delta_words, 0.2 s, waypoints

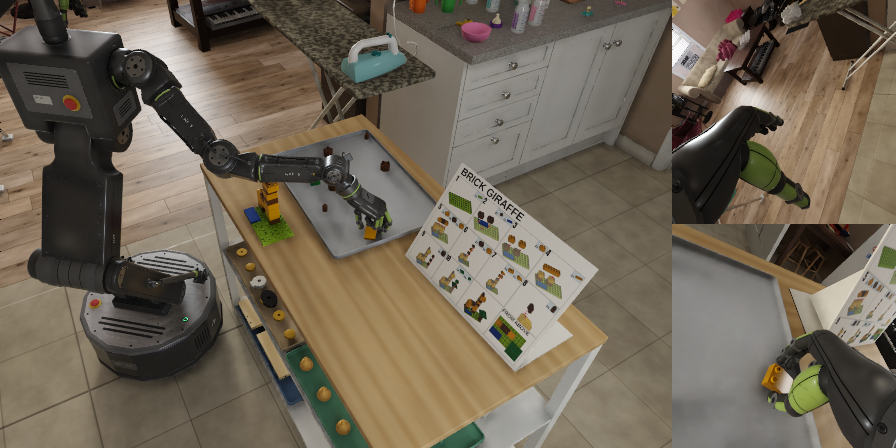R 100 1040 1091, 0 100 -1, 98 0 -18, 40, tips 15 19 125, 24 74 126, 6 75 125, -10 40 66, -21 39 60. L -896 735 1792, 0 100 0, -20 0 -98, 96, tips 15 12 123, 21 -106 124, 4 -106 125, -13 -107 122, -28 -104 102. Base. Camera 1070, 0 69 73, 100 0 0

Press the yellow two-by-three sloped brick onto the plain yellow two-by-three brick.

R down 7 tipaway 0 close 28t500513500i500488500m500488500r500500500l500500500 L right 0 B500500500
